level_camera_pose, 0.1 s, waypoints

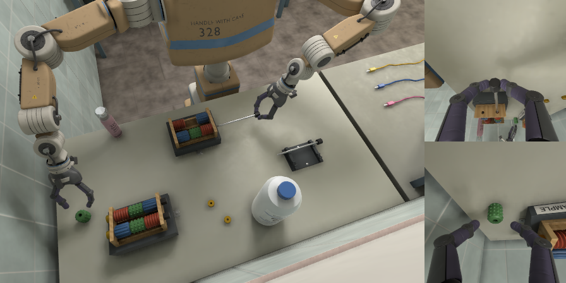R -446 806 171, 4 84 -54, 100 0 7, 56, tips 0 -37 146, 0 36 147. L 182 806 523, -43 89 -14, 31 0 -95, 15, tips 0 15 145, 0 -16 146. Base. Camera 882, 0 90 45, 100 0 0
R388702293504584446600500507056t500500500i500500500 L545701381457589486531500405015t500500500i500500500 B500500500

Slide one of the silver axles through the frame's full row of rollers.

L545701381456589485531500405001t500469481i500544470
